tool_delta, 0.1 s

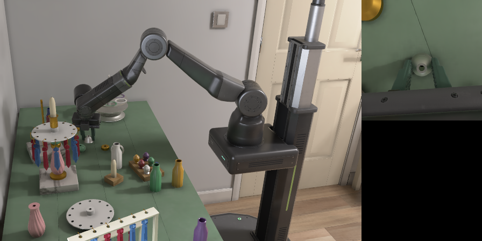R -351 848 1579, 0 97 26, 100 0 0, 32. Base. Camera 867, 2 43 90, 100 -6 0

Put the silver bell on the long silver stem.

R506500489500500500470 B500500500
